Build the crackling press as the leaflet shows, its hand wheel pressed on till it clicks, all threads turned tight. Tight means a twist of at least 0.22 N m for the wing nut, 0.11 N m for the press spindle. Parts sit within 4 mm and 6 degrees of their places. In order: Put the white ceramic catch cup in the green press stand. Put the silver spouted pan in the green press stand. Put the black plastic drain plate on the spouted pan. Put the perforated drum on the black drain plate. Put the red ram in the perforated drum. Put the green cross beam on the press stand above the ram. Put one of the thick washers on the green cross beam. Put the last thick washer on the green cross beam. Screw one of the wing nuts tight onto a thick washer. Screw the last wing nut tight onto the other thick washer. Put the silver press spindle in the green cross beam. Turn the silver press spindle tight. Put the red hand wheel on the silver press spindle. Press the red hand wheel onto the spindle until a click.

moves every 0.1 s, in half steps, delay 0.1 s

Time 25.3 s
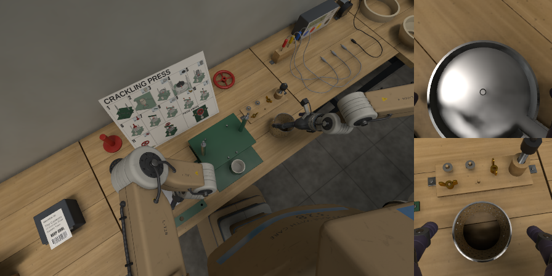C571 R588686337480587546592500540114t500434646i500565647e649596313 L465709267455589505512500599126t500588638i500412638e466604266

hold
Lt500493505i500507505
Lt500487508i500513508
Lt500487508i500513508
Lt500489504i500514505
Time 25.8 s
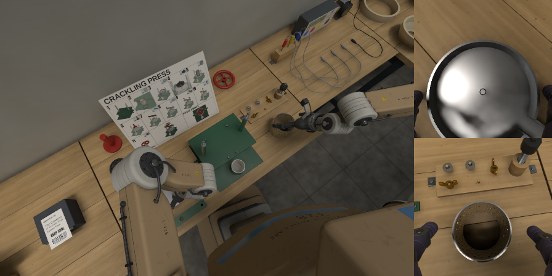C571 R588686337480587546592500540114t500434646i500565647e649596313 L465709267455589505512500599126t500578645i500422644e466604266

Lt500492501i500513502
Lt500499500i500506502
L499498498t500492503i500518506
Lt500482506i500532508
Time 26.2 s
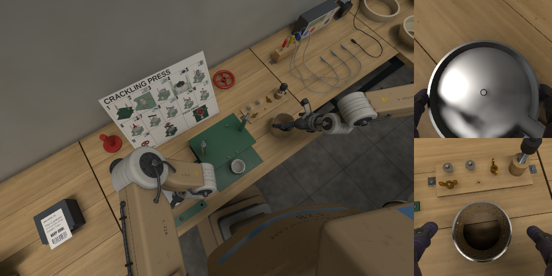C571 R588686337480587546592500540114t500434646i500565647e649596313 L465709267455589505512500599126t500575645i500427646e466604266

L499496498t500478506i500537507
L499486498t500473507i500540504
L499474498t500471507
L499464498
